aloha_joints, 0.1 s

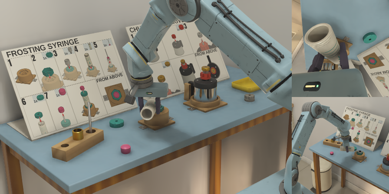R joints -20 47 -22 89 1 48 31, 650 33 90, 10 -12 -99, 75 66 -1, 39. Torso joints 561. Base. Camera -460 888 644, 74 -58 -34, -62 -78 -3
[-0.342, 0.827, -0.392, 1.558, 0.017, 0.835, 0.539, 0.54, 0.561, 0.000, 0.000, 0.000]

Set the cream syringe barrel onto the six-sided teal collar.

[-0.177, 0.826, -0.205, 1.468, -0.083, 0.994, 0.134, 0.40, 0.561, 0.000, 0.000, 0.000]
